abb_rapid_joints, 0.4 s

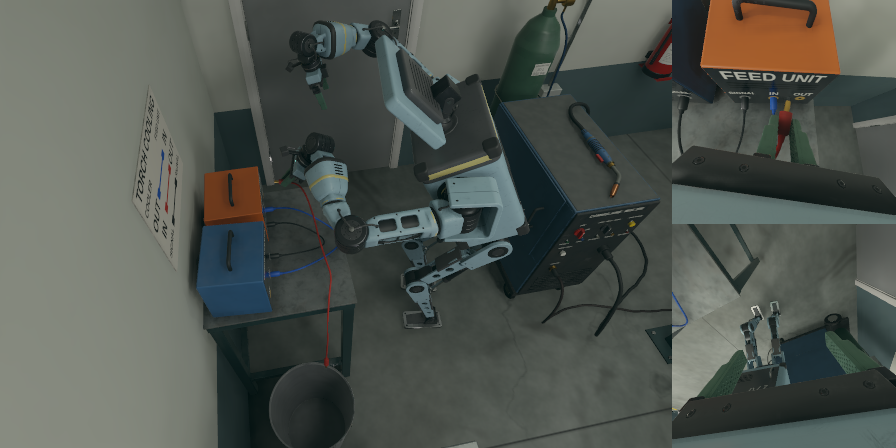R joints 153 36 -104 76 -53 115 -136, 498 -250 1131, -31 1 -95, 0 -100 -1, 110. L joints 114 18 -71 95 -130 96 -112, 623 50 1003, 61 0 -79, 0 -100 -1, 17. Torso joints 370. Base. Camera 412 1012 2049, 2 -60 -80, -100 -3 -1
T_ROB_R: MoveAbsJ [152.9,35.6,-103.7,76.1,-52.7,115.3,-135.9], vmax, fine, tool0;
T_ROB_R: g_MoveTo 110.0;
T_ROB_L: MoveAbsJ [114.1,17.7,-71.2,95.0,-130.4,95.7,-112.0], vmax, fine, tool0;
T_ROB_L: g_MoveTo 16.6;
Set_torso [369.5];
Set_base [0.0,0.0,0.0];

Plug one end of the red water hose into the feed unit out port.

T_ROB_R: MoveAbsJ [152.9,35.6,-103.7,76.2,-52.6,115.3,-135.8], vmax, fine, tool0;
T_ROB_L: MoveAbsJ [109.6,4.7,-77.7,76.5,-137.4,91.9,-103.0], vmax, fine, tool0;
T_ROB_L: g_MoveTo 0.4;
Set_base [0.0,0.2,0.0];
